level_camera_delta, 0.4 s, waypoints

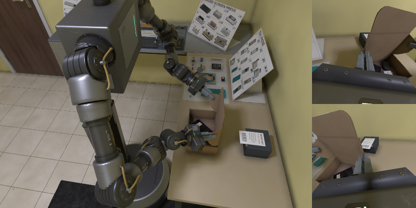R 206 808 545, 90 34 28, 30 -1 -95, 4. L 250 807 791, 74 34 -57, -61 1 -79, 3. Base. Camera 981, -4 73 68, 100 5 0

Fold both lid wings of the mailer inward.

R507500491501465500556 L509500505500535500558 B500500500
